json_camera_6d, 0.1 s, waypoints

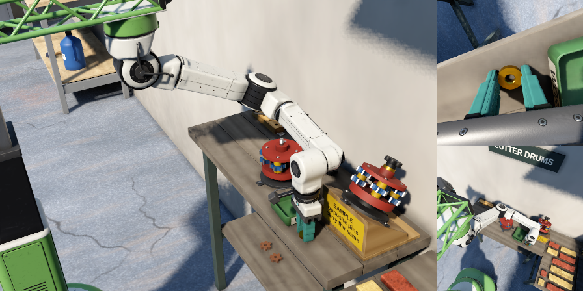R 240 241 1454, 6 85 52, -27 -49 83, 32. Base. Camera 990, -7 -85 -52
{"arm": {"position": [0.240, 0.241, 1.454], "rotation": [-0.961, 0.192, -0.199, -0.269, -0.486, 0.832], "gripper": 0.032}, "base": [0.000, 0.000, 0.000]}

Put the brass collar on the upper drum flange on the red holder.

{"arm": {"position": [0.239, 0.228, 1.449], "rotation": [-0.961, 0.193, -0.199, -0.269, -0.486, 0.831], "gripper": 0.022}, "base": [0.000, 0.000, 0.000]}
